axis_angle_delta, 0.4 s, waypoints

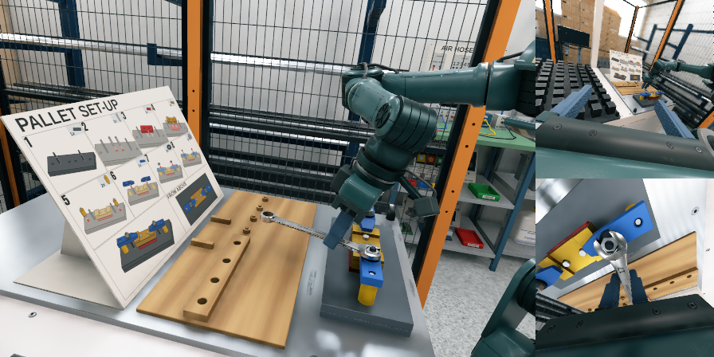R 412 -284 95, 17 -27 -95, 85 53 0, 18. L 439 278 286, 31 -95 -7, -95 -31 3, 110. Base. Camera 751 78 376, -46 -81 -37, -88 46 8

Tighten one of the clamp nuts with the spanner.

right position: -0.4 -0.2 -0.1; rotation: 0.07 0.12 -0.99 3.9; gripper: 1.0
left position: -0.1 0.0 0.0
base: 0.0 0.0 0.0
